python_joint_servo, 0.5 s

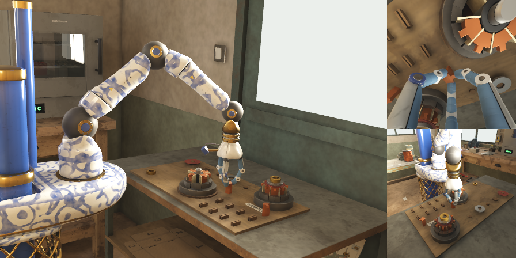R joints 6 44 -31 93 27 51 -78, 512 -230 64, 0 0 -100, 85 53 0, 18, tips 0 -18 146, 12 8 146, -16 9 146. Torso joints 531. Base. Camera -486 -1284 583, 60 76 -23, 79 -61 5
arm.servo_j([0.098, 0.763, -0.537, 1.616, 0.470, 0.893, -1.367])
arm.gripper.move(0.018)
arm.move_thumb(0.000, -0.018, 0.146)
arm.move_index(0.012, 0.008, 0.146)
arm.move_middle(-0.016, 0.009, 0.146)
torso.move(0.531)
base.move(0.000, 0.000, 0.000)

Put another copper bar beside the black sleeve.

arm.servo_j([-0.025, 0.467, -0.558, 1.787, 0.293, 0.969, -1.575])
arm.gripper.move(0.003)
arm.move_thumb(0.000, -0.005, 0.141)
arm.move_index(-0.003, -0.001, 0.137)
arm.move_middle(-0.001, 0.002, 0.138)
